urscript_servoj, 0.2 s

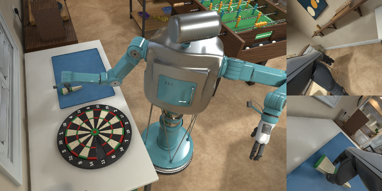R joints 4 25 62 84 -21 -95 73, 127 -716 28, 0 0 -100, -76 -65 0, 16, tips 16 26 124, 15 70 125, 7 43 68. L joints -52 70 72 140 72 -73 33, 353 399 271, 0 0 -100, -100 0 0, 96, tips 15 12 123, 21 -106 124, 4 -106 125. Torso joints 303. Base. Camera 984 62 1149, -64 -18 -74, -31 95 3
servoj([0.0692, 0.4450, 1.0750, 1.4607, -0.3713, -1.6646, 1.2807]) # right
rq_move(213) # right
set_thumb([0.016, 0.026, 0.124]) # right
set_index([0.015, 0.070, 0.125]) # right
set_middle([0.007, 0.043, 0.068]) # right
servoj([-0.9135, 1.2272, 1.2579, 2.4448, 1.2629, -1.2722, 0.5706]) # left
rq_move(0) # left
set_thumb([0.015, 0.012, 0.123]) # left
set_index([0.021, -0.106, 0.124]) # left
set_middle([0.004, -0.106, 0.125]) # left
set_torso([0.303])
set_base([0.000, 0.000, 0.0000])

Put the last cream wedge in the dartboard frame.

servoj([0.0670, 0.4535, 1.0785, 1.5405, -0.3677, -1.7358, 1.2369]) # right
rq_move(252) # right
set_thumb([0.016, 0.033, 0.122]) # right
set_index([0.016, 0.062, 0.123]) # right
set_middle([0.007, 0.043, 0.066]) # right
servoj([-0.9135, 1.2266, 1.2577, 2.4443, 1.2632, -1.2718, 0.5695]) # left
